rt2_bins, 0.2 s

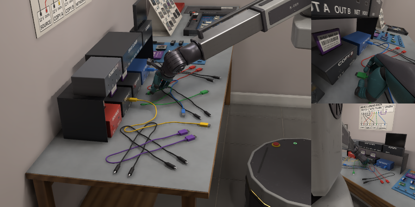R 643 490 22, 44 19 -88, 32 -95 -5, 9, tips 17 28 104, 18 68 105, 6 36 86, -9 32 78, -19 32 71. Base. Camera -49 1918 777, 38 -80 -46, -91 -41 -4

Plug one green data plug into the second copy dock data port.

0 131 123 120 126 134 123 229 128 128 128 128 128 128 128 128 128 128 128 128 128 128 128 128 128 128
